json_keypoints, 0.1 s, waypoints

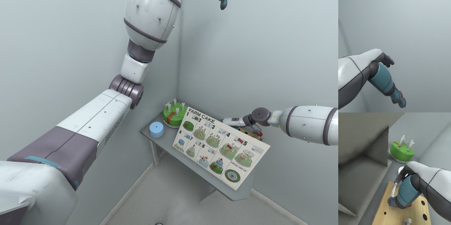R 601 -298 36, -11 9 -99, 52 86 2, 32, tips 22 22 153, 22 94 154, 8 54 83. L 732 -119 719, 38 -55 -74, -79 22 -57, 119, tips 22 14 152, 30 -130 154, 6 -130 154. Base. Camera 122 10 689, 70 9 -71, 13 -99 0
{"right": {"points": [613.7, -309.2, 154.7, 587.2, -320.7, 35.3, 613.9, -276.3, 36.4], "thumb": [21.7, 21.8, 153.0], "index": [22.0, 93.7, 154.4], "middle": [8.5, 54.3, 83.4]}, "left": {"points": [687.1, -53.1, 808.4, 677.4, -103.9, 679.7, 787.4, -135.0, 758.8], "thumb": [21.5, 13.6, 151.9], "index": [29.9, -129.6, 153.6], "middle": [5.8, -130.1, 154.5]}, "base": [0.0, 0.0, 0.000]}

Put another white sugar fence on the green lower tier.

{"right": {"points": [613.3, -309.0, 169.6, 591.7, -314.2, 50.2, 610.6, -282.5, 51.1], "thumb": [22.5, 34.6, 150.9], "index": [23.7, 79.9, 152.4], "middle": [8.5, 54.3, 80.5]}, "left": {"points": [686.6, -54.5, 808.9, 677.4, -104.5, 679.9, 787.7, -135.0, 758.7], "thumb": [21.3, 13.5, 151.9], "index": [29.9, -129.5, 153.6]}, "base": [0.1, -0.1, 0.000]}
